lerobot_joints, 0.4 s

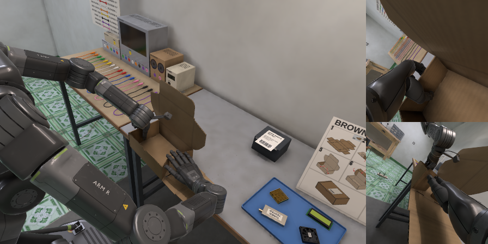R joints 26 47 -44 61 137 -66 -111, 428 -251 797, 15 52 -84, 18 82 54, 29, tips 55 104 74, 27 143 97, 5 153 102, -18 145 98, -40 124 84. L joints 65 -2 -99 70 39 -106 135, 467 20 834, 5 9 -99, -52 -85 -10, 42, tips 11 -18 124, 24 -74 125, 7 -74 125, -10 -39 65, -21 -39 60. Torso joints 365. Base. Camera -13 -678 1555, 57 55 -61, 72 -69 6
{"right_j1.pos": 26.1, "right_j2.pos": 46.5, "right_j3.pos": -44.5, "right_j4.pos": 61.0, "right_j5.pos": 137.0, "right_j6.pos": -65.7, "right_j7.pos": -111.3, "right_grip.pos": 30, "right_thumb_x.pos": 54.9, "right_thumb_y.pos": 103.9, "right_thumb_z.pos": 74.5, "right_index_x.pos": 27.3, "right_index_y.pos": 142.8, "right_index_z.pos": 97.3, "right_middle_x.pos": 4.5, "right_middle_y.pos": 152.8, "right_middle_z.pos": 102.5, "right_ring_x.pos": -17.8, "right_ring_y.pos": 144.8, "right_ring_z.pos": 97.6, "right_little_x.pos": -40.3, "right_little_y.pos": 123.7, "right_little_z.pos": 83.9, "left_j1.pos": 65.1, "left_j2.pos": -2.0, "left_j3.pos": -99.1, "left_j4.pos": 69.6, "left_j5.pos": 38.6, "left_j6.pos": -106.0, "left_j7.pos": 135.0, "left_grip.pos": 43, "left_thumb_x.pos": 10.9, "left_thumb_y.pos": -17.7, "left_thumb_z.pos": 123.8, "left_index_x.pos": 23.8, "left_index_y.pos": -74.4, "left_index_z.pos": 125.3, "left_middle_x.pos": 6.6, "left_middle_y.pos": -74.2, "left_middle_z.pos": 125.0, "left_ring_x.pos": -9.9, "left_ring_y.pos": -39.4, "left_ring_z.pos": 64.7, "left_little_x.pos": -21.1, "left_little_y.pos": -38.6, "left_little_z.pos": 60.0, "t1.pos": 364.8, "forward.pos": 0.0, "left.pos": 0.0, "turn_left.pos": 0.0}

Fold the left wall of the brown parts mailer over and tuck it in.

{"right_j1.pos": 26.7, "right_j2.pos": 46.5, "right_j3.pos": -46.1, "right_j4.pos": 61.2, "right_j5.pos": 135.0, "right_j6.pos": -64.5, "right_j7.pos": -109.1, "right_grip.pos": 29, "right_thumb_x.pos": 54.1, "right_thumb_y.pos": 103.9, "right_thumb_z.pos": 74.9, "right_index_x.pos": 27.7, "right_index_y.pos": 140.5, "right_index_z.pos": 99.8, "right_middle_x.pos": 4.3, "right_middle_y.pos": 152.7, "right_middle_z.pos": 102.5, "right_ring_x.pos": -18.8, "right_ring_y.pos": 143.1, "right_ring_z.pos": 99.2, "right_little_x.pos": -36.3, "right_little_y.pos": 110.2, "right_little_z.pos": 96.5, "left_j1.pos": 65.0, "left_j2.pos": -2.2, "left_j3.pos": -99.3, "left_j4.pos": 69.3, "left_j5.pos": 38.6, "left_j6.pos": -106.0, "left_j7.pos": 135.0, "left_grip.pos": 44, "left_thumb_x.pos": 14.9, "left_thumb_y.pos": -16.6, "left_thumb_z.pos": 124.3, "left_index_x.pos": 23.8, "left_index_y.pos": -74.1, "left_index_z.pos": 125.3, "left_middle_x.pos": 6.6, "left_middle_y.pos": -74.3, "left_middle_z.pos": 125.0, "left_ring_x.pos": -9.7, "left_ring_y.pos": -40.9, "left_ring_z.pos": 66.6, "left_little_x.pos": -20.8, "left_little_y.pos": -38.6, "left_little_z.pos": 60.0, "t1.pos": 364.4, "forward.pos": 0.0, "left.pos": -0.1, "turn_left.pos": 0.0}
